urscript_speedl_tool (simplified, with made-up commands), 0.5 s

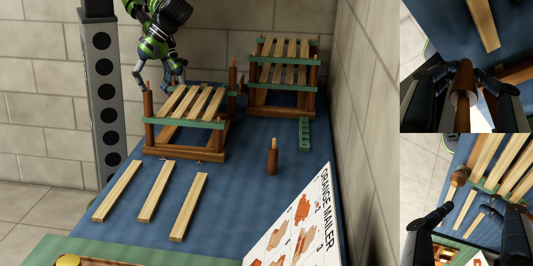R -139 442 1274, -2 100 -1, 95 2 32, 43, tips 0 -31 146, 12 29 147, -12 30 146. L -100 624 1700, 5 100 -4, 72 -6 -69, 20, tips 0 18 144, 12 -20 146, -12 -18 146. Base. Camera 688, 0 43 91, 100 0 0

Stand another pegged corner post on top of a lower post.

right: speedl(in_tool([-0.192, 0.189, 0.034, -0.01, -0.01, -0.63]), a=5)
right: rq_move(167)
right: set_thumb([0.000, 0.000, 0.000])
right: set_index([0.000, 0.000, 0.000])
right: set_middle([0.000, 0.000, 0.000])
left: speedl(in_tool([-0.058, 0.073, -0.179, 0.09, 0.00, 0.07]), a=5)
left: rq_move(245)
left: set_thumb([0.000, 0.000, 0.000])
left: set_index([0.000, 0.000, 0.000])
left: set_middle([0.000, 0.000, 0.000])
set_base([0.000, 0.000, 0.000])
